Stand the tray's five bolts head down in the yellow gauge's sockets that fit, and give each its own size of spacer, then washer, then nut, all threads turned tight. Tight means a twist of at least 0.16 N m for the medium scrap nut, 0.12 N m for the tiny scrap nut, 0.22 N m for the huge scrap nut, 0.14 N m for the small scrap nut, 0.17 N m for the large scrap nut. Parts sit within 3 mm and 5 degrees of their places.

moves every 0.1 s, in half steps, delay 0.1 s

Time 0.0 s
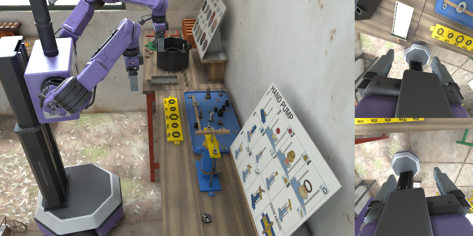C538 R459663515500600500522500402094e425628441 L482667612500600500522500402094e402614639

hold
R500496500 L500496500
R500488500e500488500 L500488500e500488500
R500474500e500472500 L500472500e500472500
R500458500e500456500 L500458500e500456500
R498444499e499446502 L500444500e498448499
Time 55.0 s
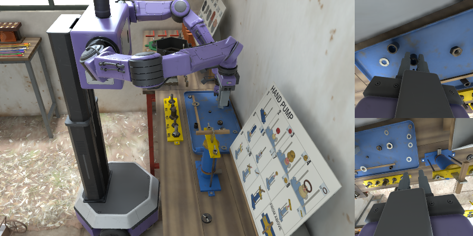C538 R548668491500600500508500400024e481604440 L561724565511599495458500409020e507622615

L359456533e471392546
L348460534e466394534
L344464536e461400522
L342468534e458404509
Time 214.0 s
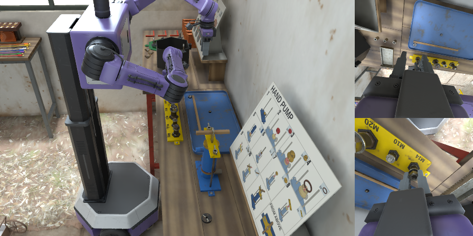C538 R498719580499600500432499573021e500655496 L538668598500600500509500400036e485606663

R498500499500652500500e507480504
R500500500499652502500e506480505
R500500500499652502500e508480506
R500500500499652502500e508478506
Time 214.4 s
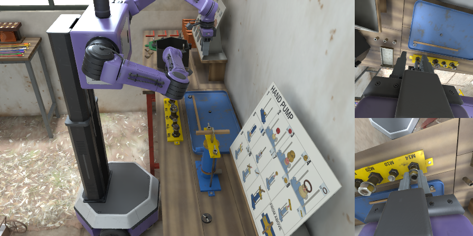C538 R498719580500600500512500599021e502652497 L539668598500600500509500400036e485606663

R498500499500650500500e506482505
R498500499500650500500
R499500502500650500500e506478505
R499500502499652502500e506476508
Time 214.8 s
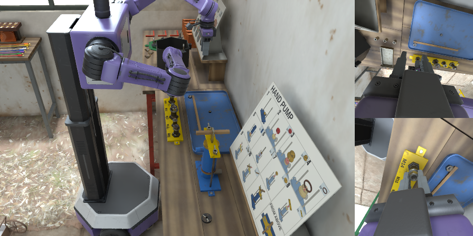C538 R498719580500600500584500555021e503649497 L538668598500600500509500400036e485606663

R499500502499652502500e505480507
R500500500502652501500
R500500500502652501500e506476502
R500500500502652501500e505478504
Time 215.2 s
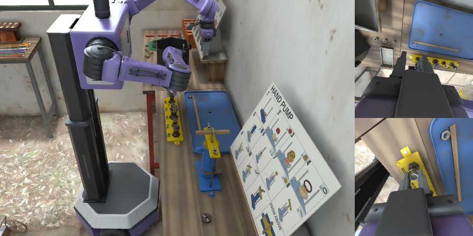C538 R498719580500600500596500471021e504644499 L538668598500600500509500400036e485606663

R499500502500652500500
R499500502500652500500e504474511
R499500502500652500500e504474508
R500500500502652501500
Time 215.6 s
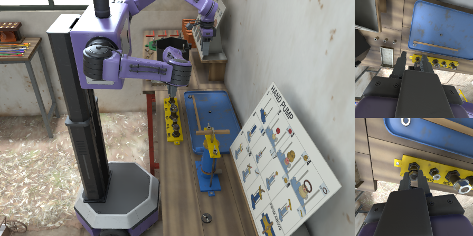C538 R498719580500600500539500408021e505640500 L538668598500600500508500400036e485606663

R500500500502626501500e503478503
R500500500502580501500
hold
hold
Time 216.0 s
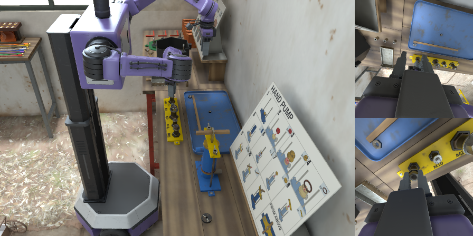C538 R498719580499600500467500406021e505636501 L538668598500600500508500400036e485606663

hold
hold
R500500500500500500510
hold
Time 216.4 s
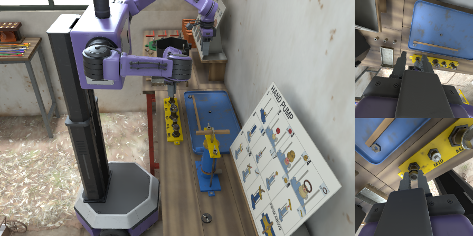C538 R498719580499600500462500407021e505636501 L538668598500600500509500400036e485606663

hold
hold
R500498500500492500500
R500498500500450500500e500508494
R500500500500404500500e498520493
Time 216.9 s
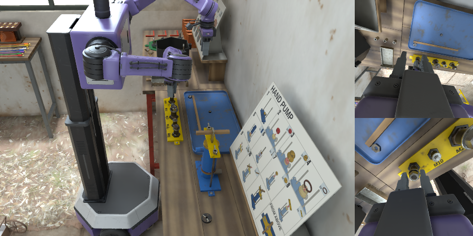C538 R498719580499600500463500407031e505636501 L538668598500600500509500400036e485606663

R500500500501368498500e496530492
R500500500501354498500
R498500499500350500500e495530490
R500500500500350500500
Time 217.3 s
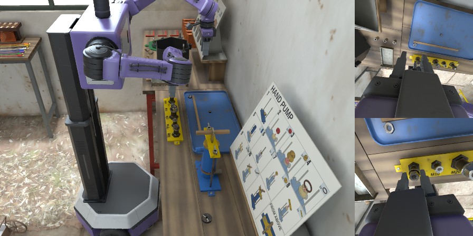C538 R498719580500600500525500403031e505639500 L538668598500600500509500400036e485606663

R500502500500350500500e494532492
R500502500500350500500e494530495
R500500500500348500500
R500500500500348500500e494524495
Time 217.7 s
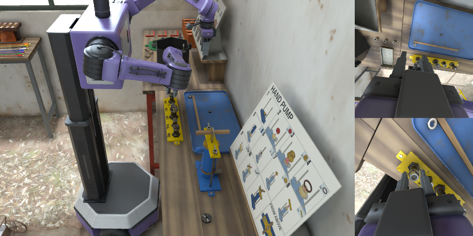C538 R498719580499600500590501456031e504644498 L538668598500600500508500400036e485606663

R500500500501348498500e494524495
R498502499501348498500e492528494
R500500500501348498500e492526494
R500500500500348500500
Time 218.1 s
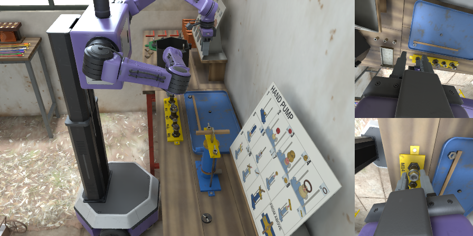C538 R498719580500600500591500541031e503648497 L538668598500600500509500400036e485606663

R500500500500350500500e493520496
R500500500500350500500e493522496
R500500500500350500500
R500500500500348500500e493520496
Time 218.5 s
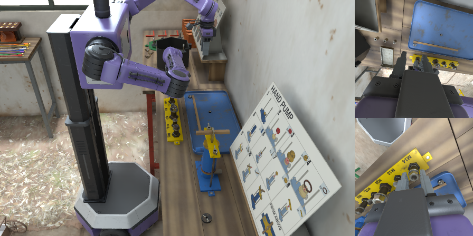C538 R498719580499600500537500593031e502652497 L538668598500600500509500400036e485606663

R500500500501348498500e493520496
R498500499501348498500e491524495
R498500499500348500500
R500500500500348500500e491518498
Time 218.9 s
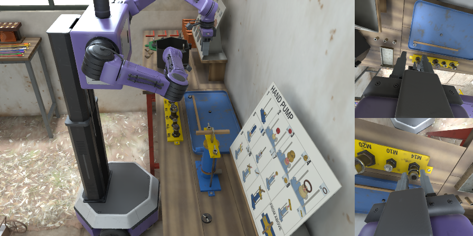C538 R498719580500600500444500583031e501655497 L538668598500600500509500400036e485606663

R500500500500348500500e491518498
R500502500502358501500
R501500498500398500500e494512498
R500500500500444500469
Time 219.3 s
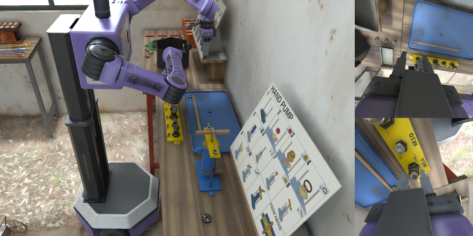C538 R498719580500600500402500520031e499658496 L538668598500600500509500400036e485606663

hold
R500500500
hold
R500500500500508500500
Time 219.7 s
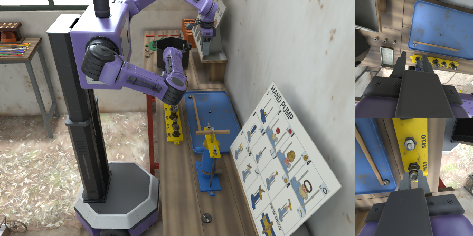C538 R498719580500600500401500486021e499659496 L538668598500600500508500400036e485606663

R500500500500548500500e503496500
R500500500500596500500e506490500
R500500500500632500500e507486498
R500500500500646500500e507484501
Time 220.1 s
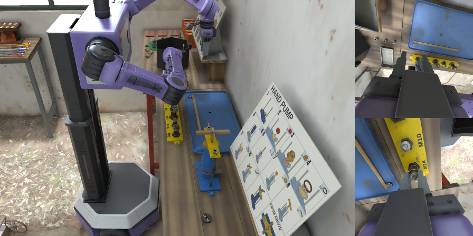C538 R498719580500600500400500508021e499658496 L538668598500600500508500400036e485606663

R500500500500650500500e507484501
R500500500500652500500e506484502
R500500500500652500500
R500500500500652500500e507482504
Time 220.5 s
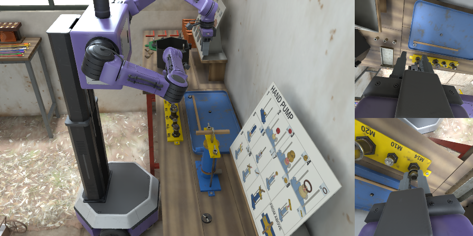C538 R498719580499600500440500580021e500655496 L538668598500600500509500400036e485606663

R500500500500652500500e507482504
R500500500499650502500e506484505
R500500500499650502500e506482505
R500500500499652502500e506480505
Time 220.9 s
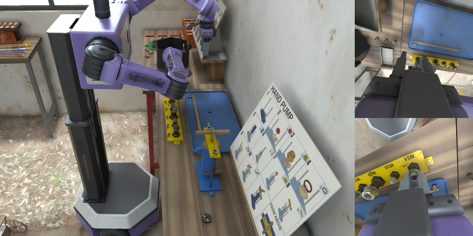C538 R498719580500600500513500599021e502652497 L538668598500600500508500400036e485606663

R500500500500652500500e506480505
R500500500500652500500e508476506
R500500500500652500500e507476504
R500500500500652500500e506478505
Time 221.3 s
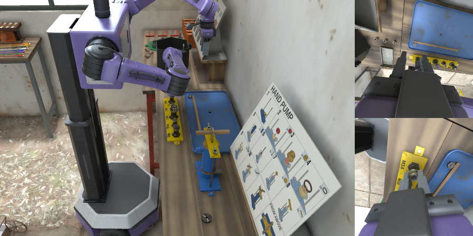C538 R498719580500600500589500545021e503649497 L538668598500600500509500400036e485606663

R500500500499652502500
R500500500499650502500e505478507
R500500500500652500500e505478507
R500500500500652500500
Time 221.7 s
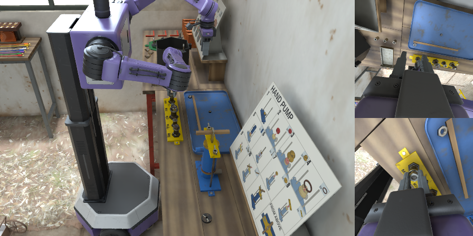C538 R498719580500600500592500460021e504644499 L538668598500600500509500400036e485606663

R498500499500652500500e505476507
R500500500500652500500
R499500502500650500500e504476508
R499500502500644500500
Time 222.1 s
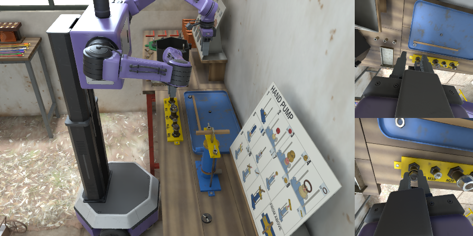C538 R498720580500600500529500404021e505640500 L538668598500600500509500400036e485606663

R500500500500604500500e502486504
hold
hold
hold
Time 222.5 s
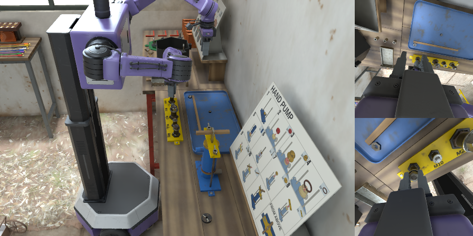C538 R498720580500600500464499407021e505637501 L538668598500600500509500400036e485606663

hold
hold
R500498500500500500510
hold
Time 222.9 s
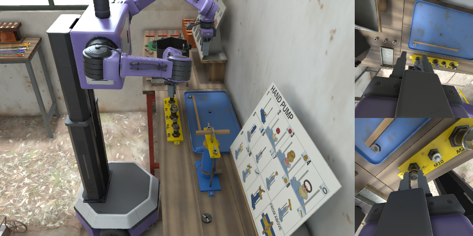C538 R498720580500600500463500407024e505637501 L538668598500600500509500400036e485606663

hold
hold
R500500500500474500500
R500500500500428500500e498514496
R500500500502384501500e498522490
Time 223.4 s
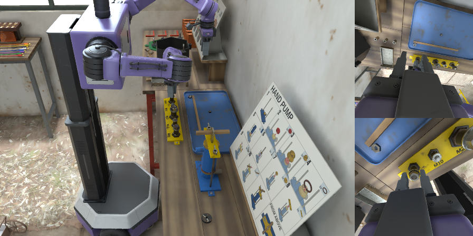C538 R498719580500600500465499406031e505637501 L538668598500600500509500400036e485606663

R498500499502360501500e496530489
R498502499500352500500e495532490
R498500499501350498500
R500500500501348498500e495526493
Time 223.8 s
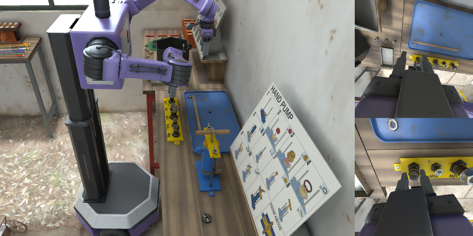C538 R498719580499600500535500406031e505641499 L538668598500600500509500400036e485606663

R500500500500348500500e494528495
R500500500500348500500
R500502500500350500500e494524495
R500500500501350498500e494524495
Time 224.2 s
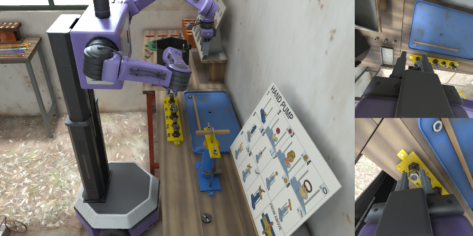C538 R498719580499600500594501467031e504645498 L538668598500600500509500400036e485606663

R500500500500348500500e492526494
R500500500500348500500
R500500500500348500500e493522496
R500500500501348498500
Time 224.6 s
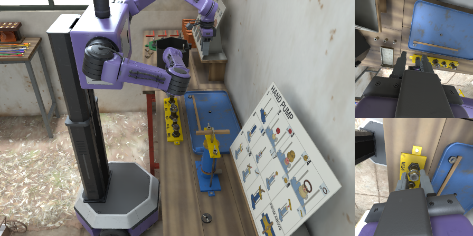C538 R498719580499600500586501551031e503649497 L538668598500600500509500400036e485606663

R500500500501348498500e492524494
R500500500501348498500e493522496
R498500499500350500500e491524495
R500500500500350500500
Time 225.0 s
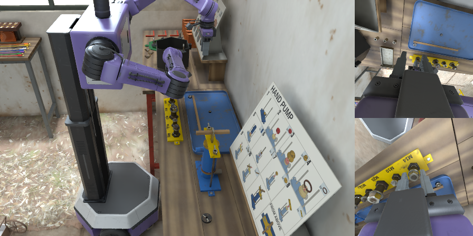C538 R498720580500600500516500599031e501652497 L538668598500600500508500400036e485606663

R500500500500350500500e493518496
R500500500500348500500e491520498
R500500500500348500500
R500500500500348500500e493516496
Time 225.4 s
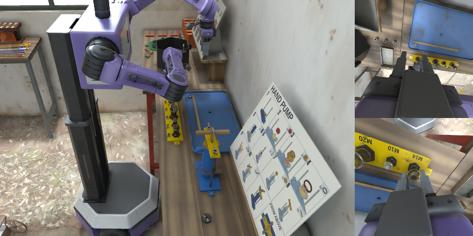C538 R498720580499600500444500583031e500656497 L538668598500600500509500400036e485606663

R500500500502348501500e493518496
R500500500502374501500
R500500500500422500500
R498500499500464500469
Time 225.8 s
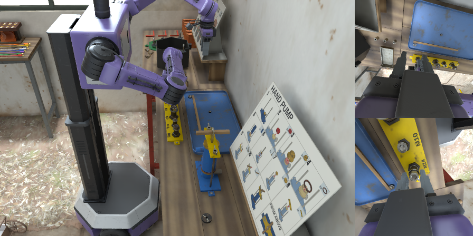C538 R498719580499600500400499501031e499658496 L538668598500600500508500400036e485606663

hold
hold
hold
R500500500500526500500e498502499
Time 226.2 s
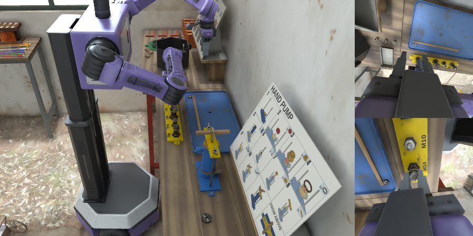C538 R498719580499600500401499485021e499658496 L538668598500600500509500400036e485606663

R500500500500568500500
R500500500500608500500e503492500
R500500500500630500500e506488500
R500500500500638500500e504490501
